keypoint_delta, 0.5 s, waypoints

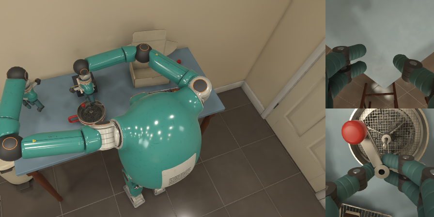R -255 1138 751, 7 99 -10, -53 12 84, 6, tips 0 -12 145, 12 11 146, -12 11 146. L -493 1074 655, -2 100 1, 89 3 -45, 32, tips 0 25 146, 12 -24 147, -12 -24 147. Base. Camera 2129, 9 84 54, 99 -11 0

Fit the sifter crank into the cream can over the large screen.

R497503492487503511494500501t500509496i500493497m500490496 L500500500t500500500i500500500m500500500 B500500500
